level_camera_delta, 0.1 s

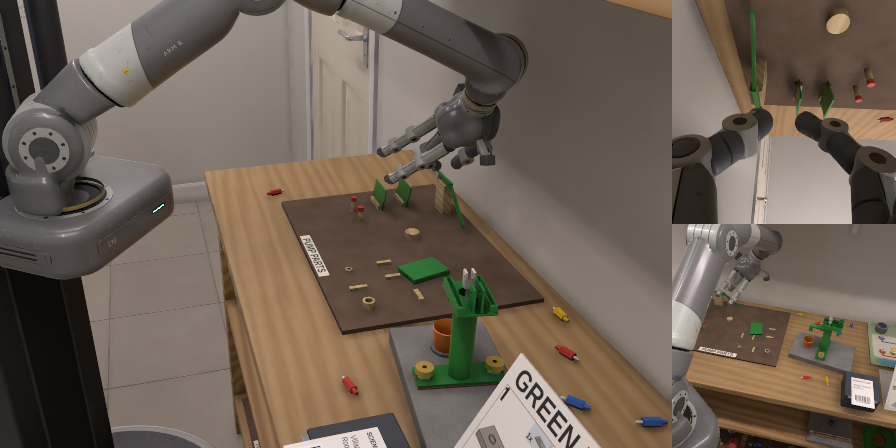R 212 510 1254, -14 82 55, -97 0 -25, 19, tips 0 -22 176, 30 124 158, 0 20 178, -30 123 159. Camera 675, 0 46 89, 100 0 0

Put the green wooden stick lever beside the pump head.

R509515546492499502501t500500500i500501499m500500500r500502498
